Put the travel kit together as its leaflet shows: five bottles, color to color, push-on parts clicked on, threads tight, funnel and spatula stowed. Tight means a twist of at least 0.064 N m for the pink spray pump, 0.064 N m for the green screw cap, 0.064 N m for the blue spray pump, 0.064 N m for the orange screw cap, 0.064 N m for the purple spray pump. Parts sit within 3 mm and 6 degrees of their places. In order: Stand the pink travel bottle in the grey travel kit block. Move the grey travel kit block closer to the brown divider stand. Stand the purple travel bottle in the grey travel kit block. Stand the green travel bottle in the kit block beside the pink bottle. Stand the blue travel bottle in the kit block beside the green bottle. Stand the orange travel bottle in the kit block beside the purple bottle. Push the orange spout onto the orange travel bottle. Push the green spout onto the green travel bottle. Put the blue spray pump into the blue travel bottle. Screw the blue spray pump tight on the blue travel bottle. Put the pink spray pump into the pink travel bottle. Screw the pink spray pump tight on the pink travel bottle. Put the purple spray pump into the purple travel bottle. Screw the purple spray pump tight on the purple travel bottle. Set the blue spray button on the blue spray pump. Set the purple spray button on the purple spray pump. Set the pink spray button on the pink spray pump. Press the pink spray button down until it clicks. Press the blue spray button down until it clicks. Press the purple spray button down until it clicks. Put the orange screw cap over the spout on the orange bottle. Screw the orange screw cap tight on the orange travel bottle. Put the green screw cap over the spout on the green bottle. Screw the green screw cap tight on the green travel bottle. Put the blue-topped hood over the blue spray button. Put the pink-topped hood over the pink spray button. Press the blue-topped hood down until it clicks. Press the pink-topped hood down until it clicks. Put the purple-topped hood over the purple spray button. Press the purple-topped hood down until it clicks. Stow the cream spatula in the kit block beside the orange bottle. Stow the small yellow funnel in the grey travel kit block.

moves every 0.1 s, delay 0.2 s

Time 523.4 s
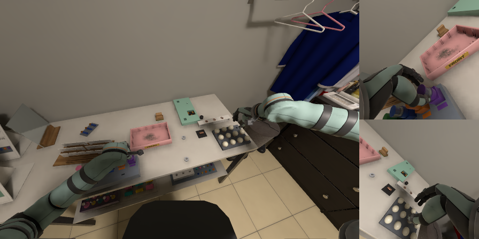C547 R573603342500600500483500599029t513519605i520561605m506561605e632548270 L441636319499600500547500412032t513483605i520438605m505438605e398608249 E500545

Lt500494500i500505500m500505500
Lt500497500i500505500m500506500
Lt500500499i500505500m500501500
Li500506500
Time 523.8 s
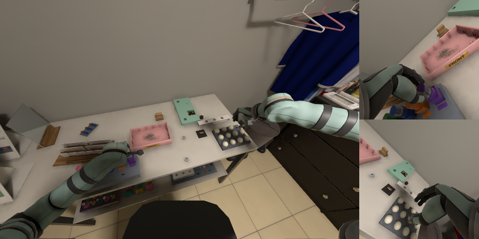C547 R573603342500600500483500599029t513519605i520561605m506561605e632548270 L441636319499600500547500412021t513477605i520444605m505443606e398608249 E500545

Lt500492498i499501499m500503498
Lt501487497i499502499m500505498
Lt501490498i499500499m500504499
Li500502499
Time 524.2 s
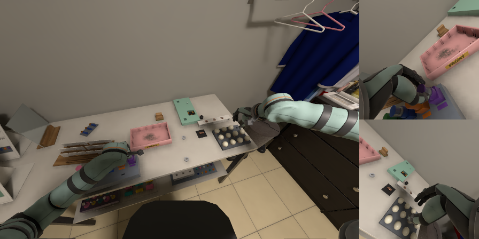C547 R573603342500600500483500599029t513519605i520561605m506561605e632548270 L441636319499600500547500412019t513477605i520447606m505444605e398608249 E500545

L500496499i500503499m500505498
L500493499t500492498
L500494499
hold
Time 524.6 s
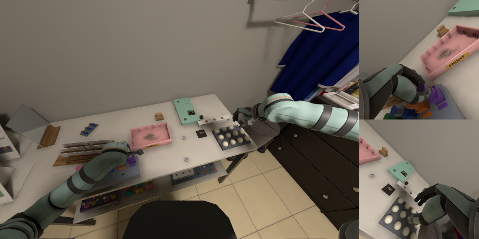C547 R573603342500600500483500599029t513519605i520561605m506561605e632548270 L441636319499600500547500412018t513476605i520446605m505444606e398608249 E500545

L499498499
hold
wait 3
L500500500500500499500
L500502500
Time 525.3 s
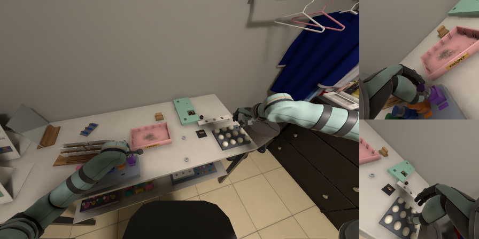C547 R573603342500600500483500599029t513519605i520561605m506561605e632548270 L441635319499600500547500412018t513476605i520446605m505444605e398608249 E500545

L500503499
L500503499t500494499m500504499
Lt500498500i500501500m500501500
Lt500501500i500499500m500499500
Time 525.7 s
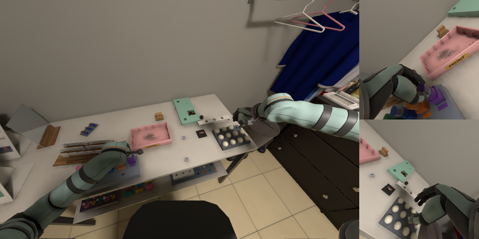C547 R573603342500600500483500599029t513519605i520561605m506561605e632548270 L441636319500600500547500412018t513476605i520446605m505444605e398608249 E500545

Lt500501500i500498500m500498500
Lt500502500i500498500m500498500
L499499499t500502500i500497500m500497500
Lt500504500i500496500m500497500
hold
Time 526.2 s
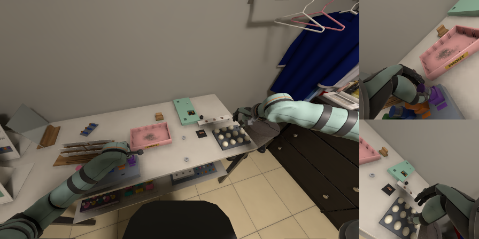C547 R573603342500600500483500599029t513519605i520561605m506561605e632548270 L441636320500600500547500412023t513478605i521444605m505442606e398608249 E500545

hold
hold
hold
hold
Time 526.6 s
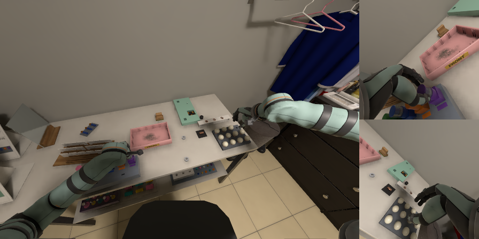C547 R573603342500600500483500599029t513519605i520561605m506561605e632548270 L441636319500600500547500412029t513482605i521440605m505439606e398608249 E500545

Rt500499500i500501501
Rt500493501i499508502m499492495
Rt500483501i496518501m499479480
Rt500475499i494524498m499479468
Rt500477498i494520497m502486468
Rm501495479
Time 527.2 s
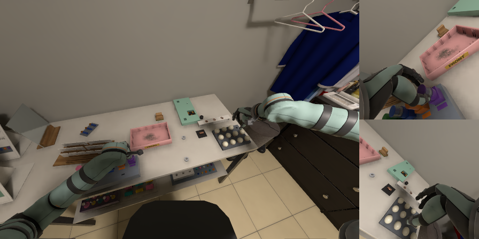C547 R573603342500600500483500599038t512508606i518573607m503545593e632548270 L441636319500600500547500412029t513482605i521440605m505439606e398608249 E500545

Rm500498488
Rm500499494
hold
L500494499
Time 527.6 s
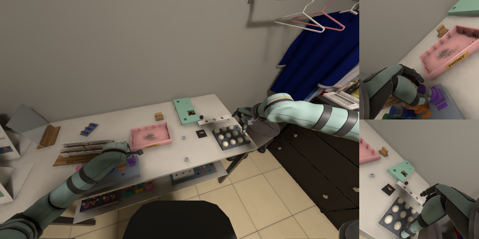C547 R573603342500600500483500599060t512490603i513589604m505536565e632548270 L441636319500600500547500412029t513482605i521440605m505439606e398608249 E500545

Rm500500499 L500486499
L499477501500502500500
L499470505500505500500i500499500e496493513
L499469511500510500500e491487518
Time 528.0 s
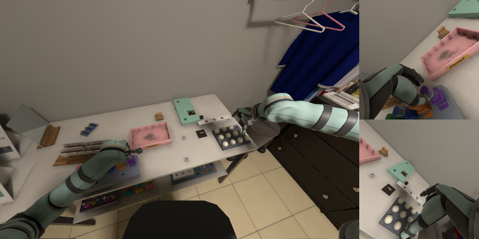C547 R573603342500600500483500599061t512489603i513589604m505536563e632548270 L441633320500600500547499412029t513482605i521440605m505439606e398608250 E500545

L498474516500514500500
L497477518500516500500
L497478518500517500500
L498478518501517500500
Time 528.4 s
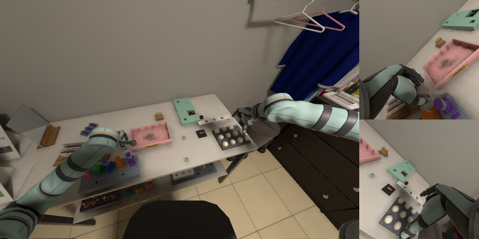C547 R573603342500600500483500599061t512489603i513589604m505536562e632548270 L440621325500600499531499405030t513482605i521439605m505439606e395603256 E500545

L498477518501517500500
L497477518500517500500
L497478519500517499500
L498480517501515499500
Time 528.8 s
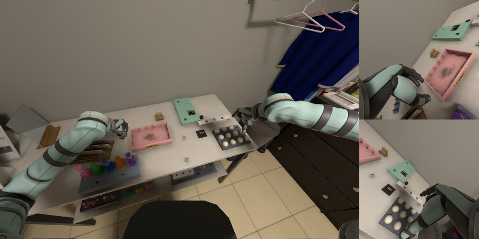C547 R573603342500600500483500599061t512489603i513589604m505536562e632548270 L440611334500600500505500400030t513482605i521439605m505439606e391595262 E500545

L499484513501512500500
L499489507500508500500
hold
L500498499
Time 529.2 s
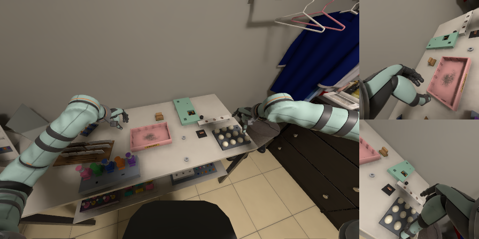C547 R573603342500600500483500599061t512489603i513589604m505536562e632548269 L439603341500600500483500402030t513482605i521439605m505439606e389589268 E500545

L500499499
hold
B500502502
B499506509
B497513518
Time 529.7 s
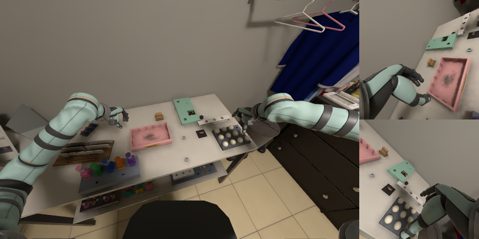C547 R573603342500600500483500599061t512489603i513589604m505536562e632548270 L439603342500600500482500402030t513482605i521439605m505439606e389589268 E500545

B495520526
B493527535
B491533543
B489538551
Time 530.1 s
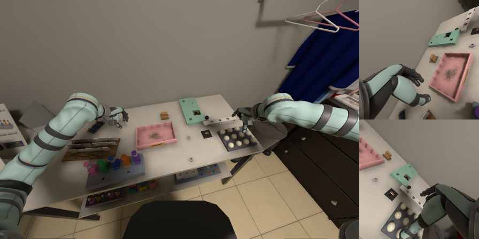C547 R572604342499600500483500599061t512489603i513589604m505536562e630548269 L438603341500600500483500402030t513482605i521439605m505439606e387589267 E500545

B488543558
B487548564
B485551569
B484554573
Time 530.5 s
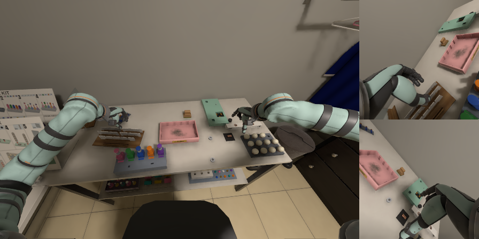C547 R573603342500600500483500599061t512489603i513589604m505536562e632547269 L438603341500600500483500402030t513482605i521439605m505439606e388589267 E500545

B484556575
B483558577
B482559579
B482559579
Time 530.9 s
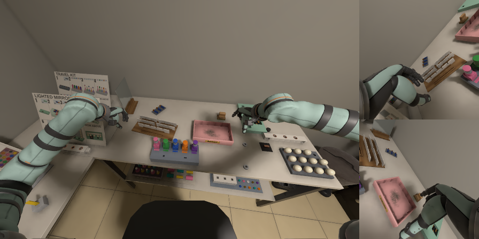C547 R573603341500600500483500599061t512489603i513589604m505536562e627547272 L439603341500600500483500402030t513482605i521439605m505439606e384589263 E500545

B483557578
B484555575
B484553572
B485551568
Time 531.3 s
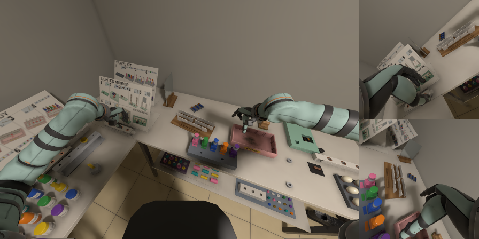C547 R573603341500600500483500599061t512489603i513589604m505536562e629547272 L439603341501600500482500402030t513482605i521439605m505439606e385589263 E500545

B487547562
B489542555
B490536549
B491530541
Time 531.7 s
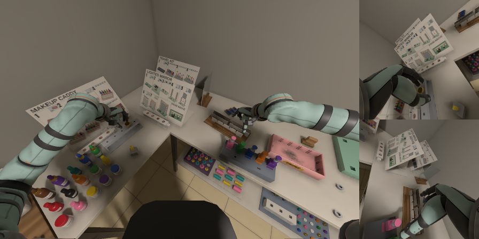C547 R573603342500600500483500599061t512489603i513589604m505536562e633547269 L439603341501600500482500402030t513482605i521439605m505439606e390589268 E500545

B493525533
B496519525
B498511516
B499505506
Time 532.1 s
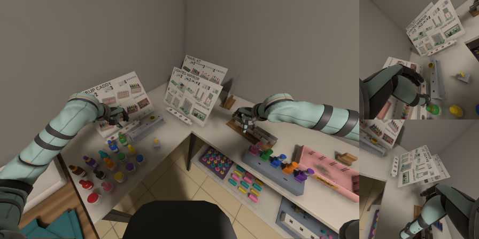C547 R574603342500600500483500599061t512489603i513589604m505536562e633547269 L439603342501600500483500402030t513482605i521439605m505439606e390589268 E500545

hold
hold
hold
hold
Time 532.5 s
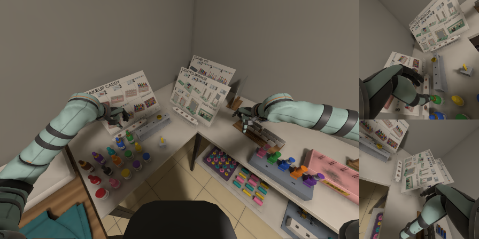C547 R573603342500600500483500599061t512489603i513589604m505536562e633548269 L439603342501600500482500402030t513482605i521439605m505439606e390589268 E500545

hold
hold
hold
hold
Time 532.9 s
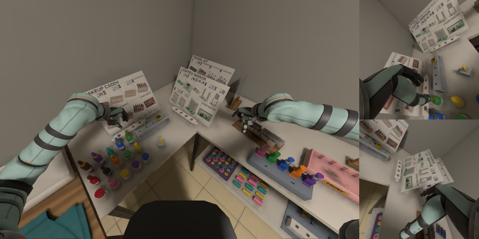C547 R573603342500600500483500599061t512489603i513589604m505536562e632548270 L439603342500600500483500402030t513482605i521439605m505439606e389589268 E500545

hold
R491501499t500507502i499498501
R481504500t500512501i499493501
R470507502t500515501i500489501
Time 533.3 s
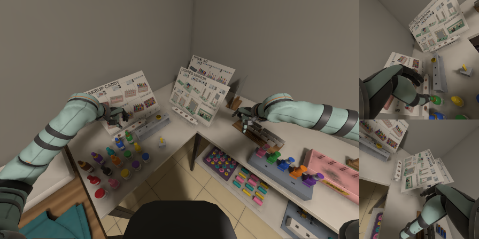C547 R573603342500600500483500599061t512489603i513589604m505536562e632548270 L439603342500600500483500402030t513482605i521439605m505439606e389589268 E500545

R462510503t500512500i500488501
R456512503t500510499i500492499
R453512503t500512500i500491499
R452512502t500514500i500490500
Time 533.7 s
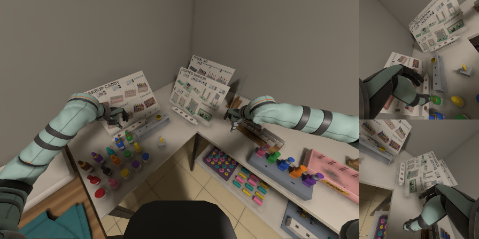C547 R558608343500600500483500599038t513505605i513576606m505536562e624557282 L439603342500600500483500402030t513482605i521439605m505439606e389589268 E500545

R452513502t500511500i500488500
R452513503t500504500i500491500
R453513502t500502499m500500499
R453512502t500499500m500501500
